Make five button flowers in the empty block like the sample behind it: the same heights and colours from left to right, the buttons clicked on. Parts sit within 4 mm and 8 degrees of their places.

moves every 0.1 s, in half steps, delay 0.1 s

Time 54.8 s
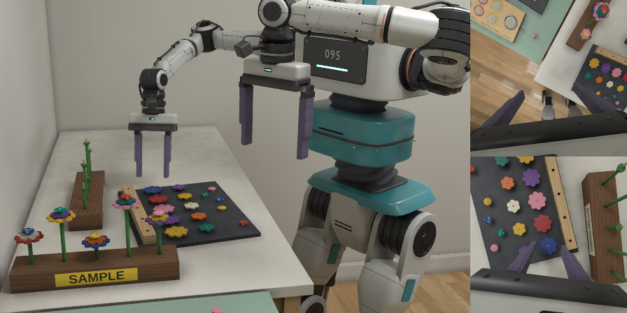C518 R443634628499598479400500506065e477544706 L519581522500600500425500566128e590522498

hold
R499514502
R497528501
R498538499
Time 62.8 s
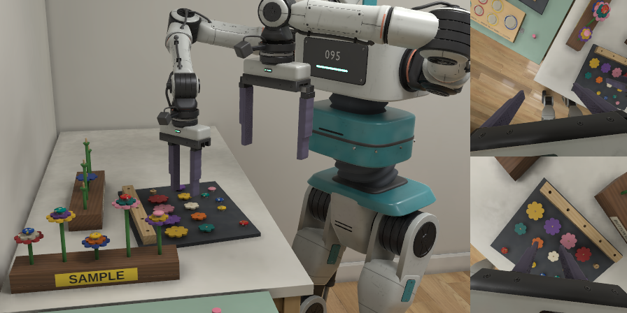C518 R471629586499600498422500562054e464533656 L519581522500600500425500566128e590522498

R524520491
hold
R503502499
hold
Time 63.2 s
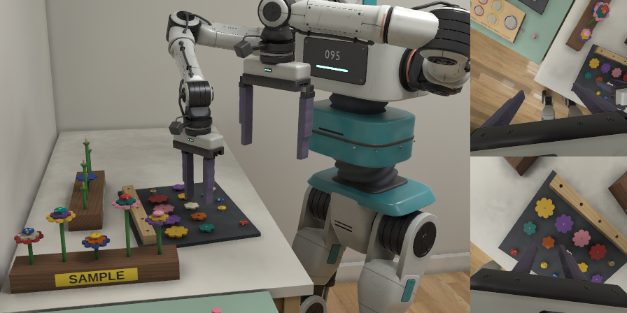C518 R478633583500600500424500565054e464534650 L519581522500600500425500566128e590522498

hold
hold
R500514500
R500528500
R500540500
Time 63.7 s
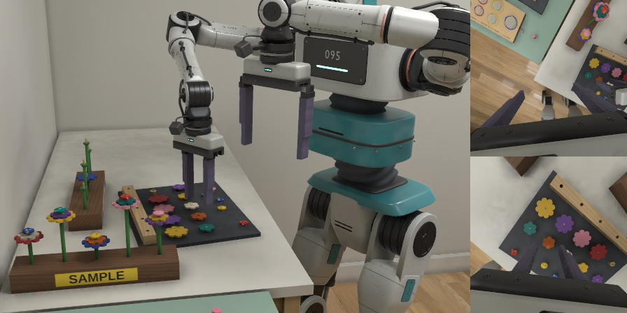C518 R478633583500600500424500565054e464535650 L519581522500600500425500566128e590522498

R499544502
R500536500
R498524499
R500514500
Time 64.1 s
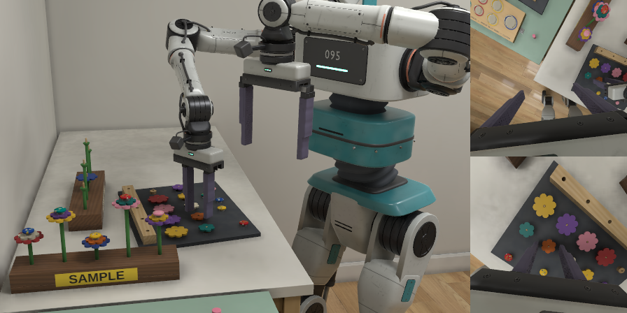C518 R478642583500600500424500565054e463540648 L519581522500600500425500566128e590522498

hold
hold
R500500500500500500472
hold
hold
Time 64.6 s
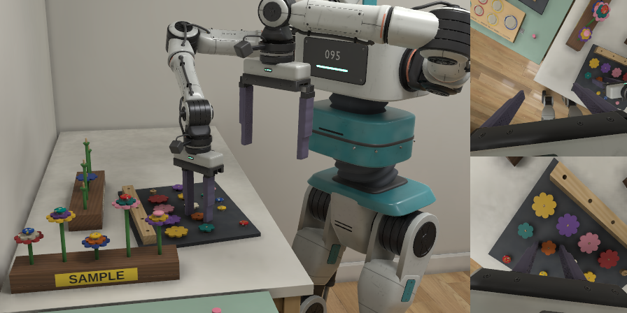C518 R478644583500600500424500565054e463541648 L519581522500600500425500566128e590522498

hold
hold
hold
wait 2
R500482500e501484503
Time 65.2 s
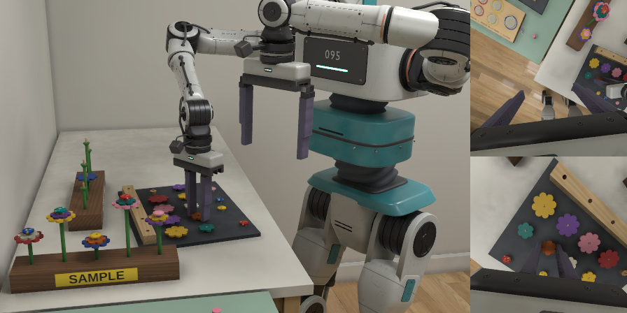C518 R478644583500600500424500565036e463541648 L519581522500600500425500566128e590522498

R497466503e502476505
R475454511500502500500
R450448523501504498500
R430450534501504498500
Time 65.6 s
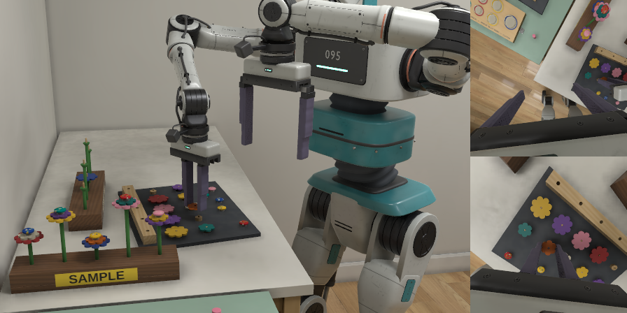C518 R474637585500600500425500566036e463537651 L519581522500600500425500566128e590522498

R419456538500506500500
R414458540502506501500e502486549
R414458540502506501500e504482539
R414458540
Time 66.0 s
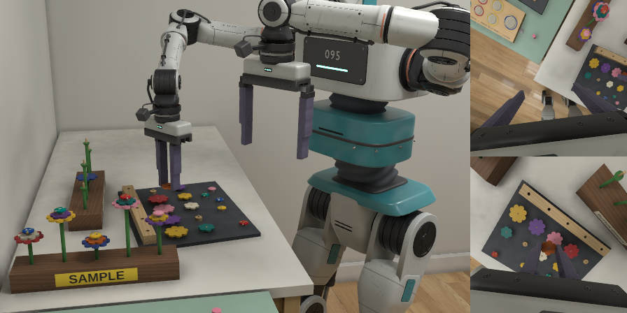C518 R456626593501600500428501569036e463534663 L519581523500600500425500566128e590522498

R414458540502504501500
R411458537500506500500
R411462537499506502500
R410464534501504503500
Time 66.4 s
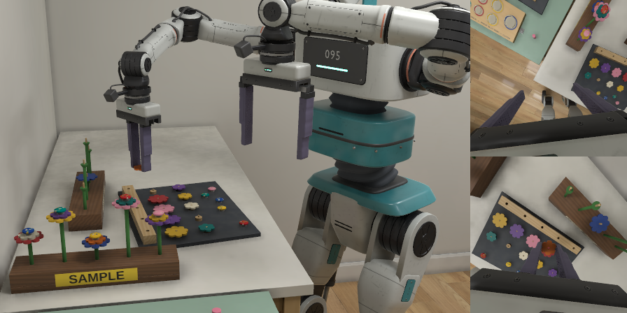C518 R437617602501600500430501572036e464532669 L519581522500600500425500566128e590522498

R409464531502504501500e499496487
R407466526502504501500e499496473
R404468523499504502500e497502463
R407476517499504502500e496508446
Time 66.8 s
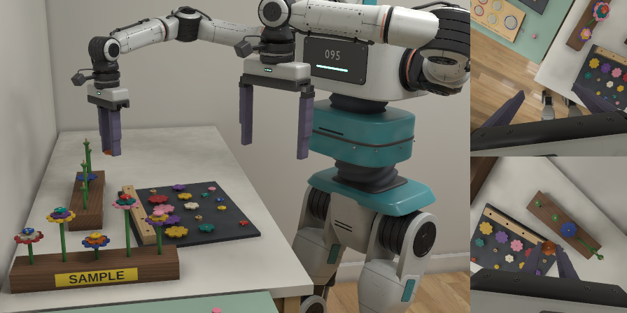C518 R417610608501600500432501574036e464532667 L519581522500600500425500566128e590522498

R414484511501504503500
R438500505
R464514501
R484514502
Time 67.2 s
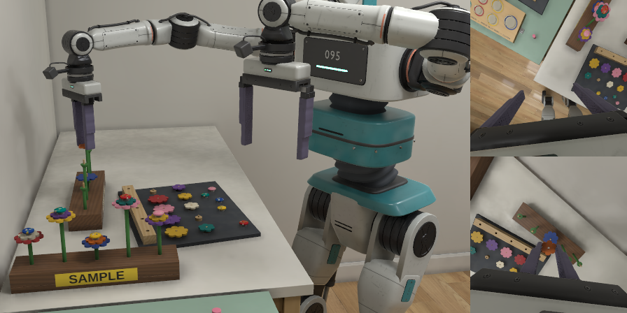C518 R402608610501600500434501575036e463536654 L519581522500600500425500566128e590522498

R494506499
R498502499
hold
hold
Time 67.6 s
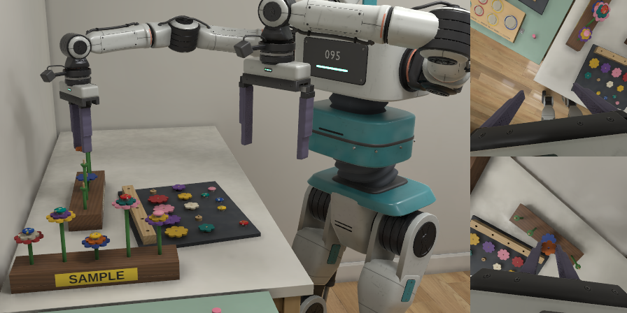C518 R400609611500600500434500575036e463538652 L519581522500600500425500566128e590522498

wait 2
R501518503
R503538503
R505560504
R505568502
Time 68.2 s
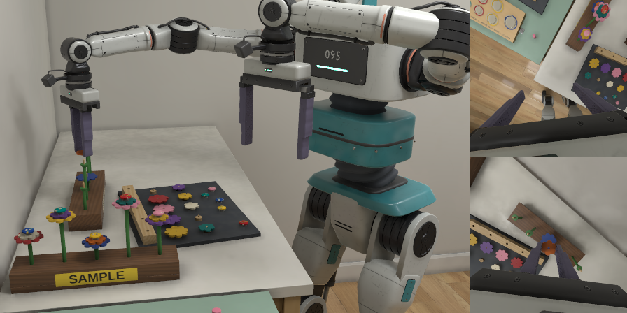C518 R401612611500600500434500575036e463539652 L519581522500600500425500566128e590522498

R504558502
R499538502
R499526502
R500520500
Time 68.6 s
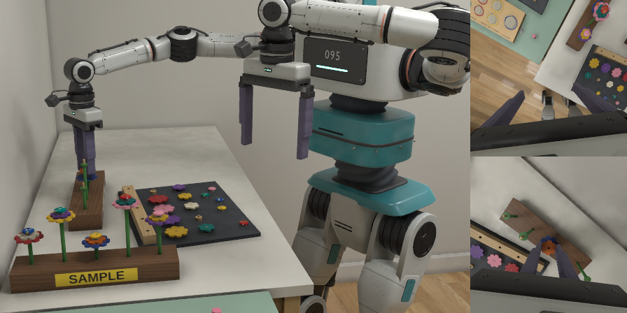C518 R401625612500600500434500575036e462545653 L519581522500600500425500566128e590522498

R501512498
R501504498
hold
hold
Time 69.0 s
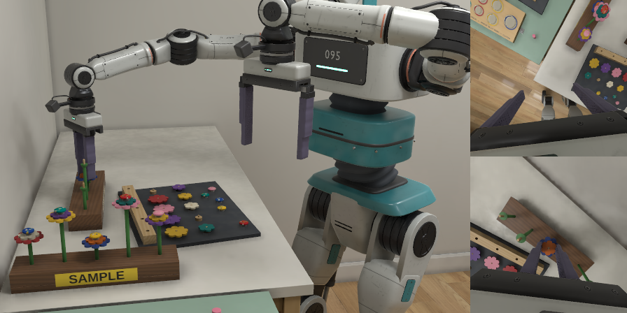C518 R401628611500600500434500575036e462546653 L519581522500600500425500566128e590522498

R499502502500500500511
hold
hold
hold
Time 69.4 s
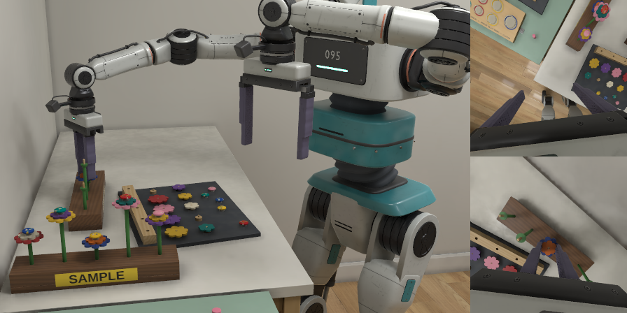C518 R401628611500600500434500575036e462546653 L519581522500600500425500566128e590522498

hold
hold
R500498500
R500484500
R504468500e498478505
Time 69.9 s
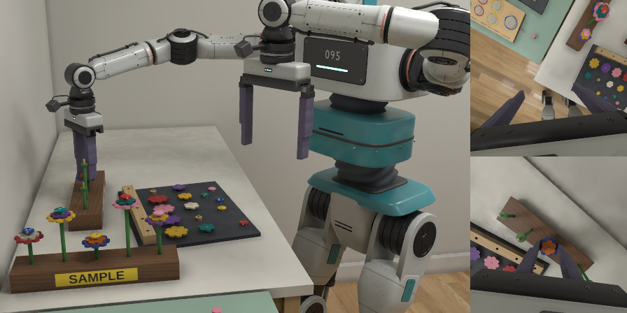C518 R402627612500600500434500575047e462546653 L519581522500600500425500566128e590522498

R530466501e500462539
R561474501e503460571
R584488503497500501500e504466583
R598500501e510472579
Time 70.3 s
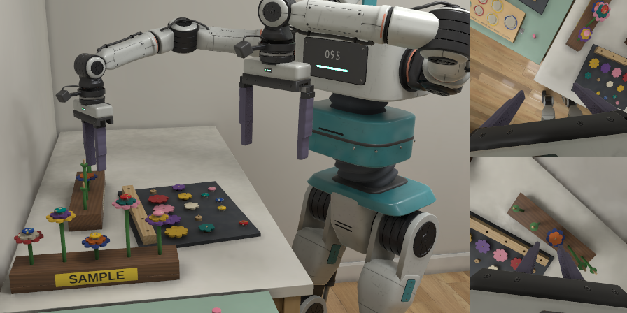C518 R410621612499600500434500575047e462540662 L519581522500600500425500566128e590522498

R608508498497500501500e513480569
R609510497497500501497
R608510494497500501497
R608510489497500501500
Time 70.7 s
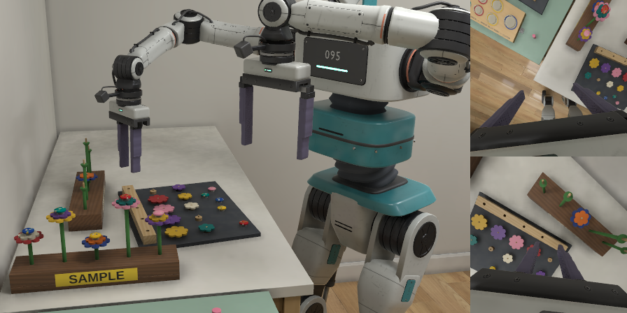C518 R433623611497600498434500575047e465535678 L519581522500600500425500566128e590522498

R607512487497500501500
R607514482497500503496e503494508
R606516480497500503500e500490496
R605516477497500503500
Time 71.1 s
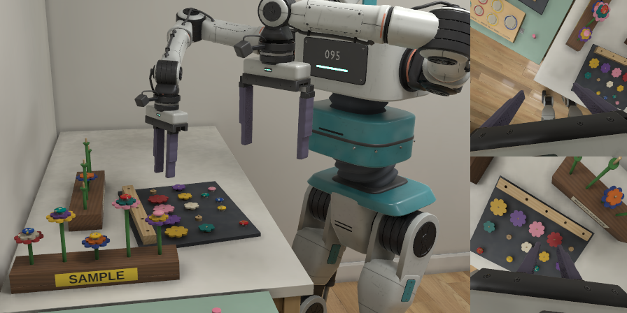C518 R456625608494600495434500575043e466534683 L519581523500600500425500566128e590522498

R603516476497500503500
R603516472494500504500
R598518472494502504500
R591520473497502503497
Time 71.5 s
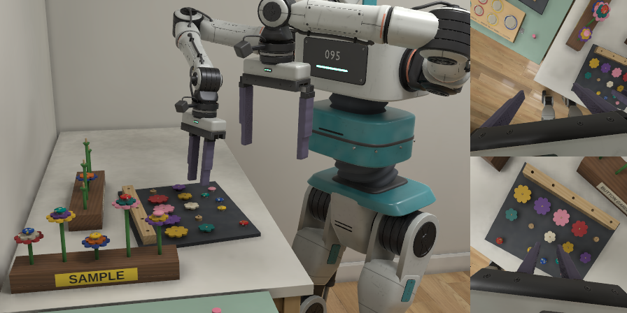C518 R476628603491599492434500575043e465533676 L519581522500600500425500566128e590522498

R567520478497500503500e492502439
R541522488
R520516496
R505508498
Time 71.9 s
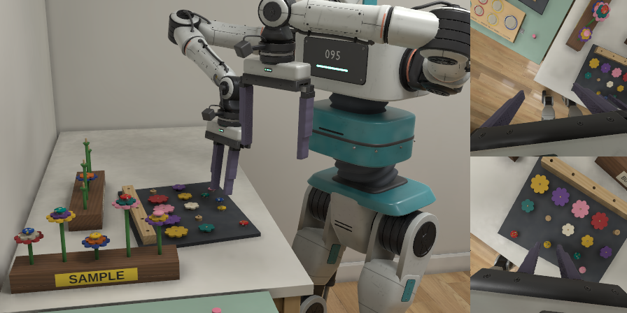C518 R492633599488599490435500576040e463534663 L519581522500600500425500566128e590522498

R501502498
hold
hold
R500512500
R500528500
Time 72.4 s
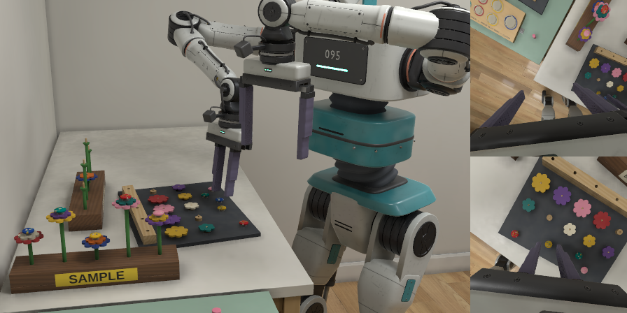C518 R492634599488599490435500576040e463535662 L519581522500600500425500566128e590522498

R500540500
R500544500
R498536499
R500524500
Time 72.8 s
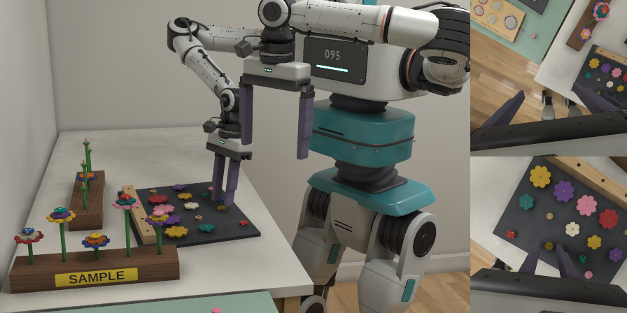C518 R492642599489599490435500576040e462540660 L519581522500600500425500566128e590522498

R500514500
hold
hold
R499498502500500500473
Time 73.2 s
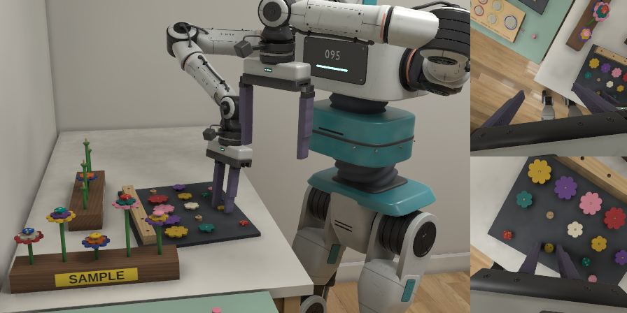C518 R492645598489599490435500576040e462542659 L519581522500600500425500566128e590522498

hold
R500500500
hold
hold
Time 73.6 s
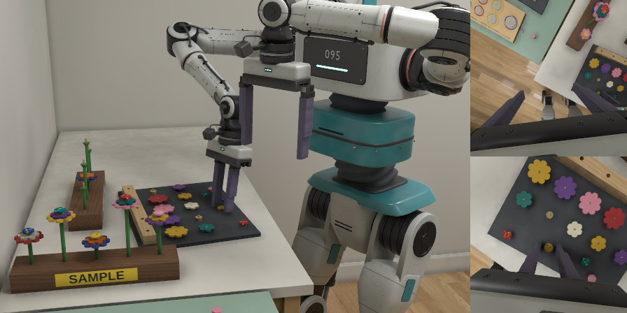C518 R492645599489599490435500576030e462542660 L519581522500600500425500566128e590522498

hold
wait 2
R500482500e501484503
R495462502500502500500e502474514
R466450511500510500500e505464537
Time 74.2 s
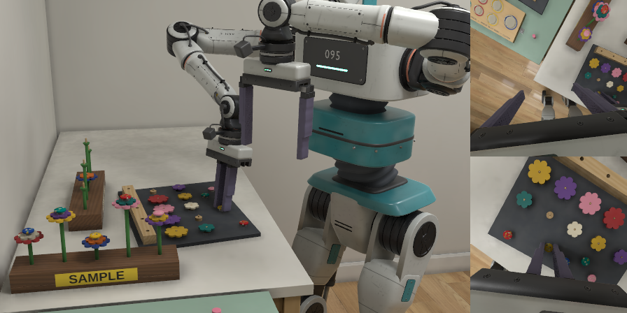C518 R492644598489599490435500576022e462541660 L519581522500600500425500566128e590522498

R438446520500516500500e508466565
R418448527500520500500e512476576
R408452529500524500500e515484573
R400456527500524500500e516488562
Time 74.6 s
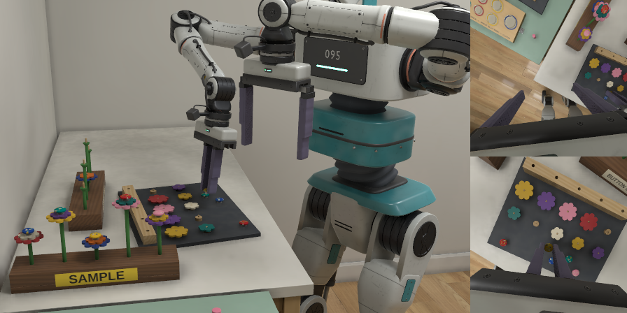C518 R480632602488599491443501582022e464535672 L519581523500600500425500566128e590522498

R398458526502522501500
R397460524501520503500
R397464519501520503500
R396466517502520501500
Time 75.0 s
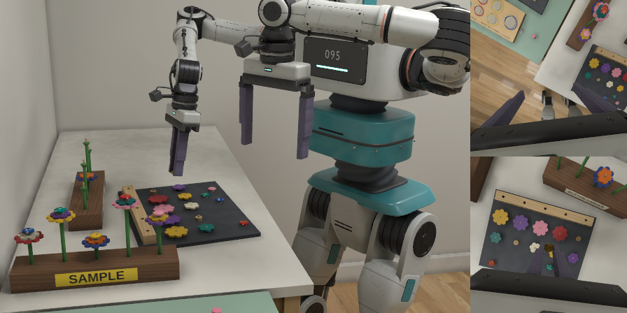C518 R458623608487599493458501591022e467533684 L519581522500600500425500566128e590522498

R395468514500518500500
R392472511499516502500e498490486
R393474509501514503500
R393476504501512503500
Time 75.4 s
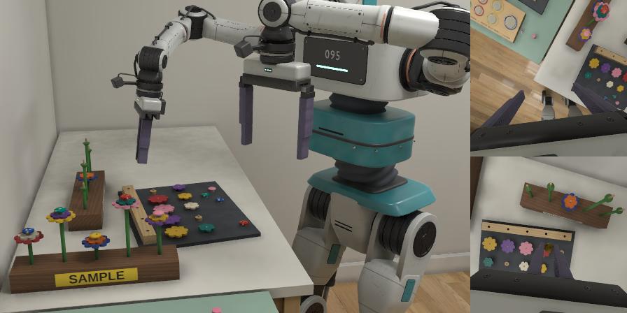C518 R435616611486599495471501596022e467532684 L519581523500600500425500566128e590522498

R392478502501510503500
R393484500499510502500
R402488498499510502500
R430504499
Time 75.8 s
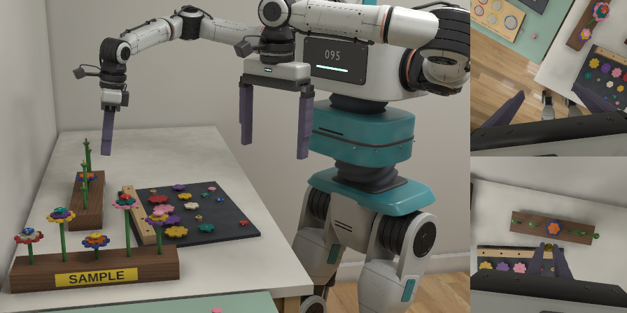C518 R415611612486599496477500597022e465532674 L519581522500600500425500566128e590522498

R459516499501502503500
R480514500501502503500
hold
hold
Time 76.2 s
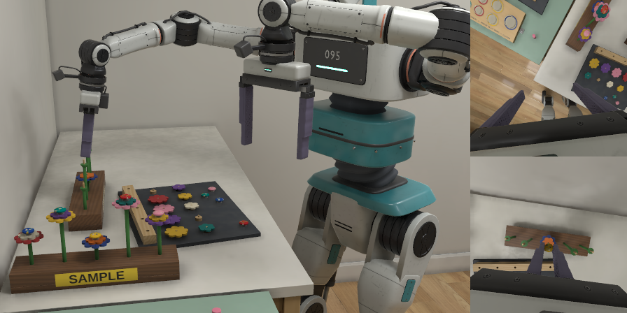C518 R401613612485599497481500598022e463535667 L519581522500600500425500566128e590522498

R500500500
hold
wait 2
R500518500
R500536500e498508495
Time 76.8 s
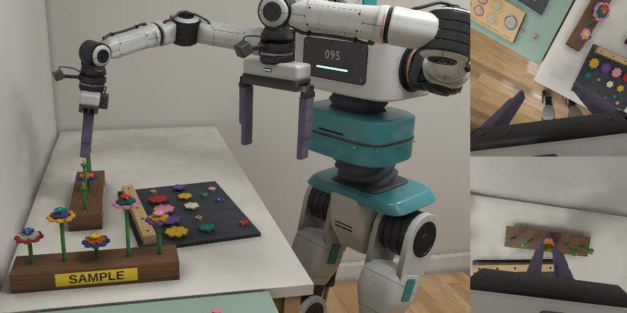C518 R401613611485599497482500598022e463535667 L519581522500600500425500566128e590522498

R500548500
R500548500
R500538500
R498524499
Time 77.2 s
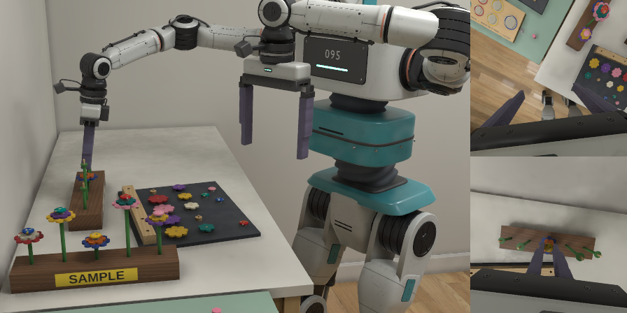C518 R401621611485599497482500598022e463538666 L519581522500600500425500566128e590522498

R498520499
R500520500
R500524500
R499530502
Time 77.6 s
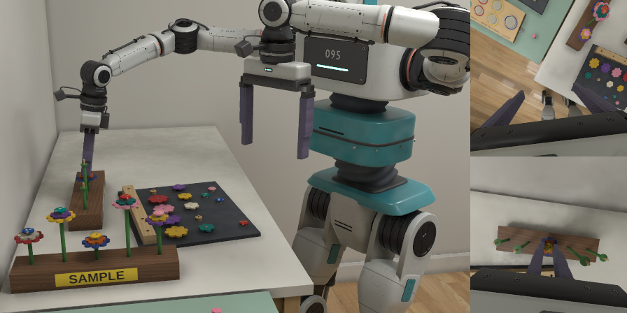C518 R401626611485599497482500598022e462540665 L520581522500600500425500566128e590522498

R501530503
R502528505
R502520505
R504510506
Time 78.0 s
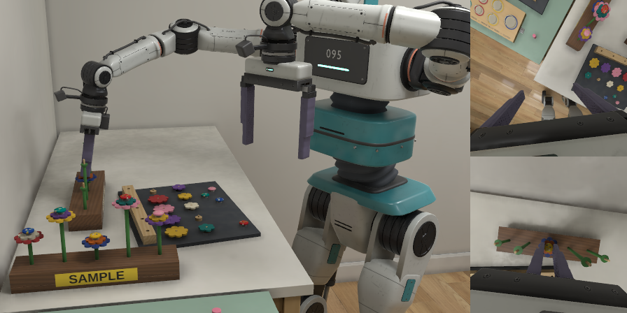C518 R401626611483599496482501598022e462541665 L520581523499600500425500566128e590522498

R504500506
R505492504
R503490503
hold
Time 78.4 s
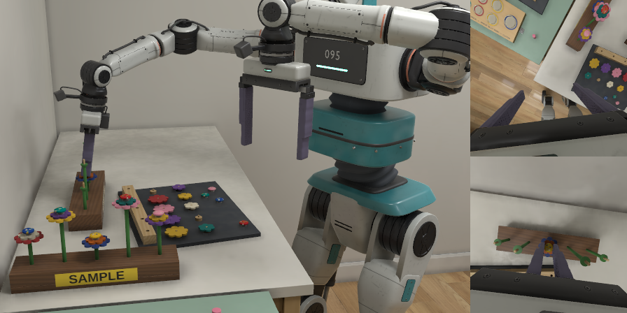C518 R401626611484599497482500598022e462540666 L519581522500600500425500566128e590522498

hold
hold
hold
R501504503
R501508503500500500513
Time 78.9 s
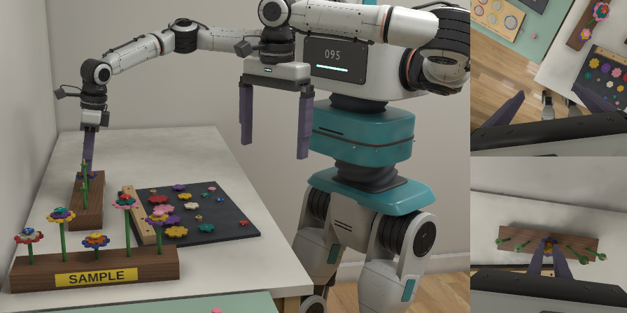C518 R401625611485599497482501598022e463540666 L519581522500600500425500566128e590522498

R502508501
R500504500
hold
hold
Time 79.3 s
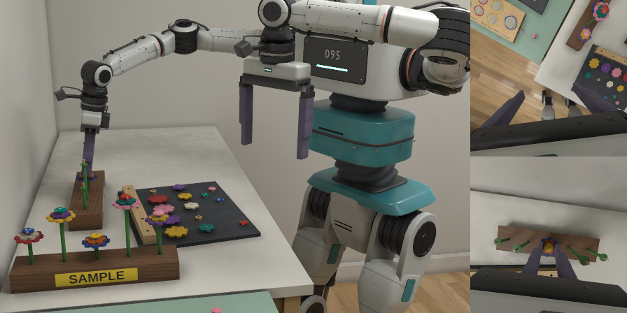C518 R401626611485599496482501598035e463541666 L519581522500600500425500566128e590522498

R500500500
R500498500
R500484500e501486498
R503464499500498500500
R515446500500492500500
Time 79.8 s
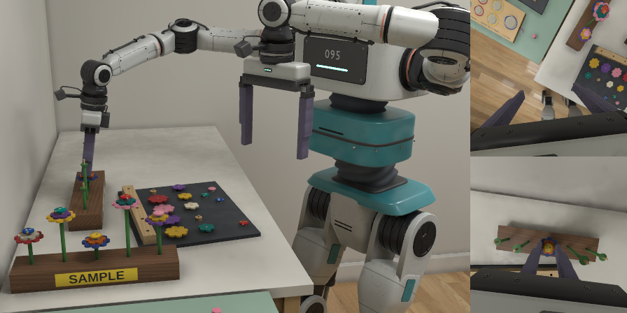C518 R401625611485599497482501598035e463540666 L519581522500600500425500566128e590522498

R530440502499484502505
R547464504497474503500
R560494503497468503508
R563514502497464503500
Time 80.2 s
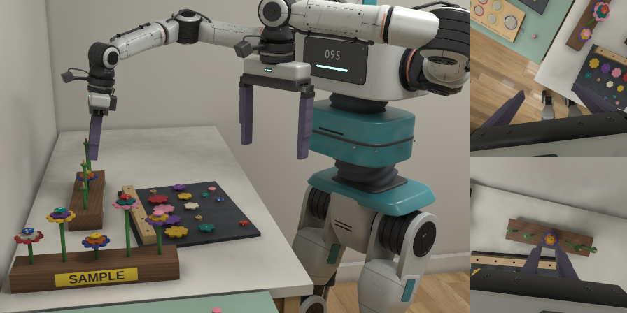C518 R407614612484598494470501595035e464534674 L519581522500600500425500566128e590522498

R561518501497464503510e513504550
R558518502497464503500e513502543
R556516501497464501504
R554518502497466501500
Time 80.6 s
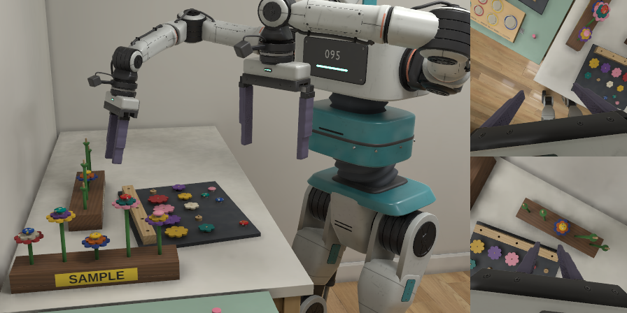C518 R421617612483598487446502584046e467535686 L519581522500600500425500566128e590522498

R550518501495466502503
R548518500495464502500
R545518498497464503503
R542518499497466503500
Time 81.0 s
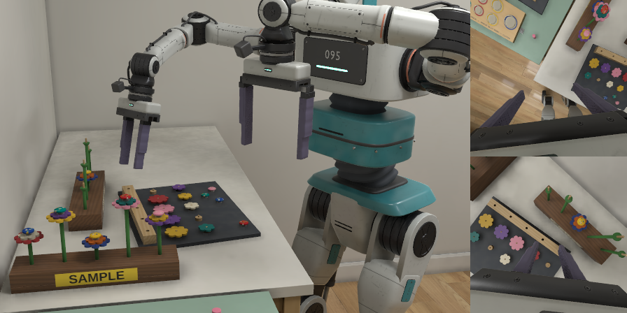C518 R432621612486597479425503566053e470538693 L519581523500600500425500566128e590522498

R538518499497466503503
R536518499497464503500
R532518497497464503504
R528518497497464503500
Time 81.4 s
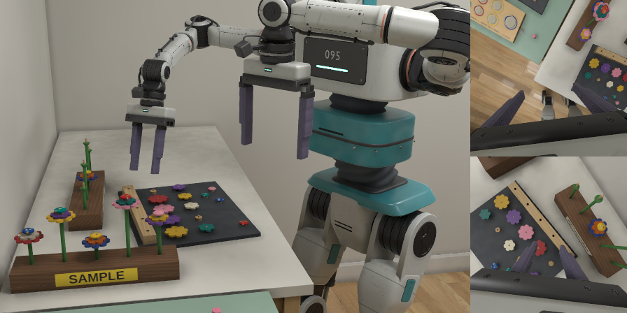C518 R441625612490596474410502544059e472541698 L519581522500600500425500566128e590522498

R526518496497466503503e505500509
R523520497497468503500
R520520496497470503500
R516522498497476501500
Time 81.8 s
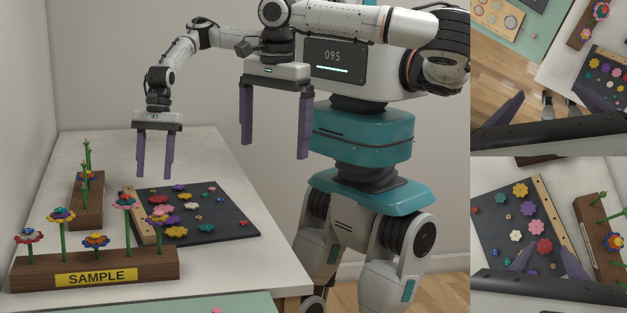C518 R446629611495595469402501519066e473542700 L519581522500600500425500566128e590522498

R509520500498484499500
R504512500
hold
R500500500
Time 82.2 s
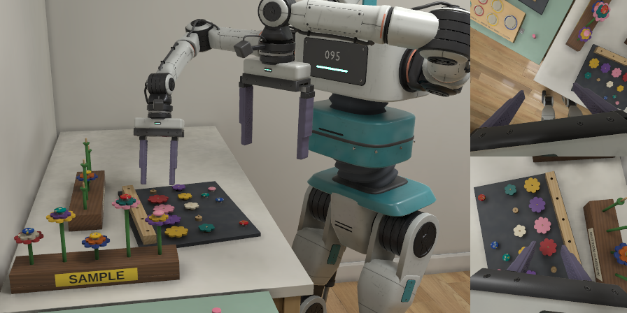C518 R449633611499595467400501506066e473543700 L519581522500600500425500566128e590522498

hold
hold
R498514499
R498528499
R500540500e494516493
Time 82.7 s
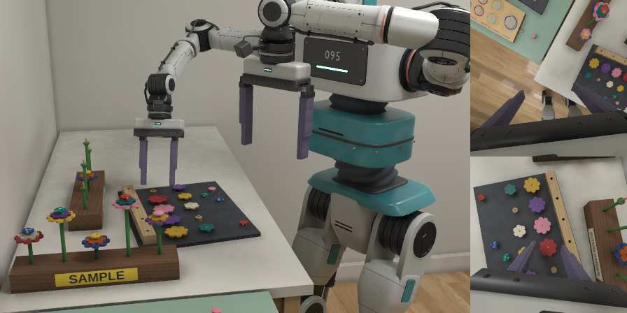C518 R449634611499595467400501506066e473543699 L519581522500600500425500566128e590522498

R500544500499500502500e494520493
R500538500
R500526500
R500514500
